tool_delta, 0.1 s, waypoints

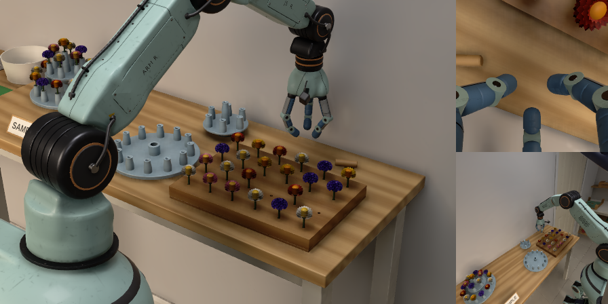R 170 779 1520, 0 100 -1, -76 1 65, 33, tips 0 -25 147, 21 12 147, -21 12 147. Base. Camera 1713, 0 48 88, 100 1 0

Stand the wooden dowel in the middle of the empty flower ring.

R497496490499500499491t500502499i497498499m503498499 B499500500
